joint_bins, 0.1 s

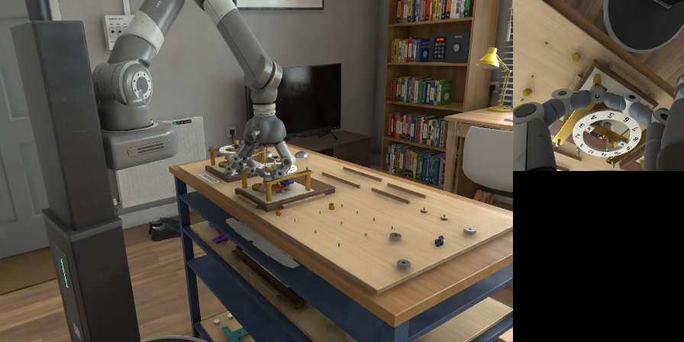R joints -23 40 -64 137 48 48 148, 354 -205 109, 0 0 -100, -35 94 0, 17, tips 0 -22 158, 30 115 165, 0 17 160, -30 107 170. Torso joints 835. Base. Camera -375 -1000 461, 63 72 -30, 74 -67 -5

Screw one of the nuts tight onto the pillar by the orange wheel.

136 121 137 127 119 121 94 40 128 128 128 128 128 128 128 129 128 128 128 128 128 128 128 128
